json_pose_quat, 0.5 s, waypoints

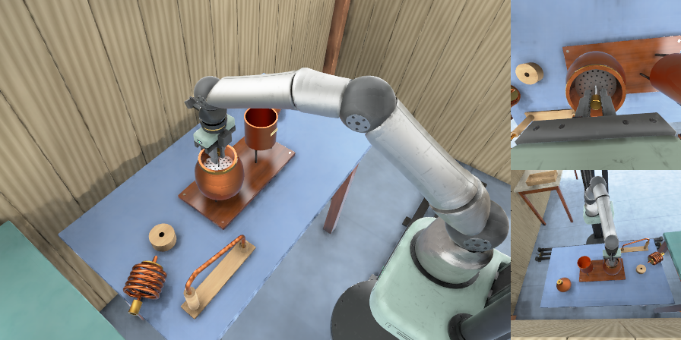R 660 144 918, 0 0 -100, 0 -100 0, 17. Camera 178 600 1672, 38 -50 -78, -79 -61 1
{"arm": {"position": [0.660, 0.144, 0.918], "rotation": [0.000, -1.000, 0.000, 0.000], "gripper": 0.017}}

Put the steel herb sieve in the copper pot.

{"arm": {"position": [0.660, 0.144, 0.897], "gripper": 0.000}}
